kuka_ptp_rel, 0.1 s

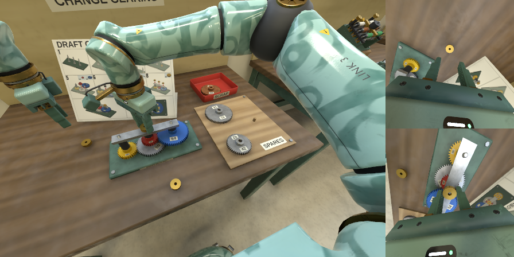R joints 124 8 -103 85 -101 98 -80, 530 11 104, 0 0 -100, 83 56 0, 31. L joints 110 35 -81 76 -134 126 107, 627 233 124, 0 0 -100, 94 35 0, 42. Torso joints 175. Base. Camera 218 -27 413, 62 -23 -75, -35 -94 0

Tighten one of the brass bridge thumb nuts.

R: PTP_REL {A1 -0.47, A2 0.09, A3 0.62, A4 0.04, A5 -0.85, A6 0.66, A7 12.72}
R: GRIP(25.3)
L: PTP_REL {A1 -0.01, A2 0.03, A3 0.01, A4 0.07, A5 0.00, A6 0.00, A7 0.04}
